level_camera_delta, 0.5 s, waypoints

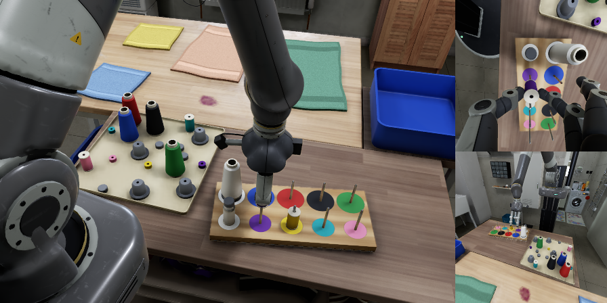R 79 656 587, 1 100 4, 12 -4 99, 23, tips 0 -24 175, 30 95 176, 0 22 177, -30 96 176. Base. Camera 1620, 0 68 73, 100 0 0

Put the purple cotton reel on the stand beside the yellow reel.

R500540500500500500485t500511496i500500500m500483494r500500500 B500500500
